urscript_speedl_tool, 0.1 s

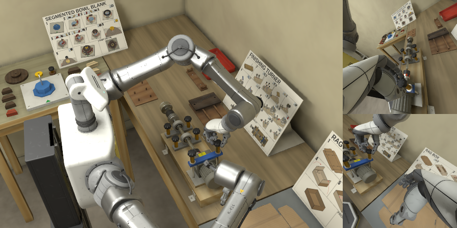R 103 1245 968, -24 97 6, 75 14 65, 89, tips 10 -2 134, 25 104 136, 6 104 135, -12 104 131. L 71 1278 1248, -1 100 -1, 81 0 -59, 23, tips 15 -30 133, 26 -70 135, 7 -68 135, -11 -46 60. Base. Camera 1492, -6 66 74, 100 9 0

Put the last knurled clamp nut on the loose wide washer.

speedl(in_tool([0.000, 0.000, 0.000, 0.00, 0.00, 0.00]), a=5) # right
rq_move(36) # right
set_thumb([0.000, 0.000, 0.000]) # right
set_index([0.000, 0.000, 0.000]) # right
set_middle([0.000, 0.000, 0.000]) # right
set_ring([0.000, 0.000, 0.000]) # right
speedl(in_tool([0.000, 0.000, 0.000, 0.03, 0.00, 1.94]), a=5) # left
rq_move(236) # left
set_thumb([0.000, 0.000, 0.000]) # left
set_index([0.000, 0.000, 0.000]) # left
set_middle([0.000, 0.000, 0.000]) # left
set_ring([0.000, 0.000, 0.000]) # left
set_base([0.000, 0.000, 0.00])
